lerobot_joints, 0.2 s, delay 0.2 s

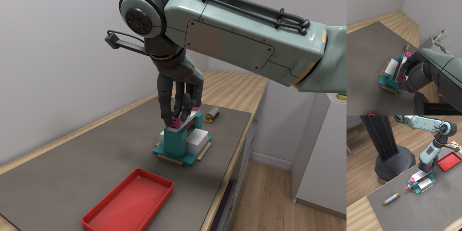R joints -13 42 64 -38 -112 97, 717 14 133, 4 0 -100, -10 -99 0, 29, tips 20 33 149, 31 80 150, 8 80 150, -14 49 80. Torso joints 691. Camera 522 415 334, 41 -82 -41, -89 -46 2
{"j1.pos": -12.6, "j2.pos": 41.6, "j3.pos": 63.9, "j4.pos": -38.5, "j5.pos": -111.7, "j6.pos": 96.5, "grip.pos": 25, "thumb_x.pos": 19.8, "thumb_y.pos": 32.5, "thumb_z.pos": 148.9, "index_x.pos": 30.5, "index_y.pos": 80.3, "index_z.pos": 149.9, "middle_x.pos": 7.9, "middle_y.pos": 80.2, "middle_z.pos": 150.0, "ring_x.pos": -13.5, "ring_y.pos": 48.6, "ring_z.pos": 79.9, "t1.pos": 691.2}

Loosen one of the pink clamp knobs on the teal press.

{"j1.pos": -12.3, "j2.pos": 42.8, "j3.pos": 60.6, "j4.pos": -37.7, "j5.pos": -111.6, "j6.pos": 96.6, "grip.pos": 6, "thumb_x.pos": 21.0, "thumb_y.pos": 53.0, "thumb_z.pos": 142.1, "index_x.pos": 29.6, "index_y.pos": 70.5, "index_z.pos": 146.9, "middle_x.pos": 7.8, "middle_y.pos": 70.3, "middle_z.pos": 145.8, "ring_x.pos": -13.5, "ring_y.pos": 48.6, "ring_z.pos": 75.9, "t1.pos": 691.2}
